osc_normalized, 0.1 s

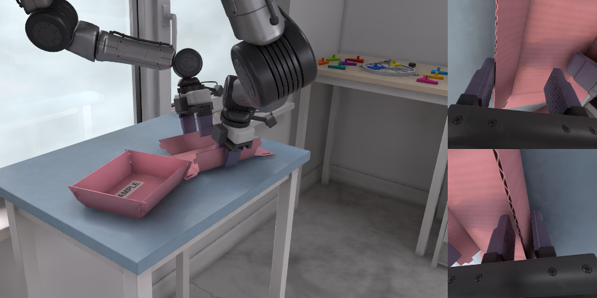R 368 -130 19, 7 24 -97, -26 -93 -25, 24. L 401 -15 48, -8 -29 -95, -25 -92 30, 65. Camera -434 -694 436, 75 54 -38, 59 -81 3

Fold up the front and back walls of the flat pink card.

[0.000, -0.002, 0.001, 0.006, -0.002, 0.000, 0.51, -0.006, -0.021, 0.009, 0.000, 0.000, 0.000, 0.46]
